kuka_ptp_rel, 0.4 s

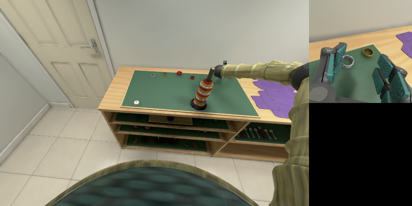R joints 101 36 43 68 40 52 110, 1058 -529 98, 66 -58 -47, -66 -75 0, 63. Torso joints 660. Base. Camera 130 6 687, 67 6 -74, 8 -100 0

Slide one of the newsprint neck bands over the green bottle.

PTP_REL {A1 -4.51, A2 -5.44, A3 1.63, A4 -12.09, A5 5.79, A6 -1.31, A7 -4.01}
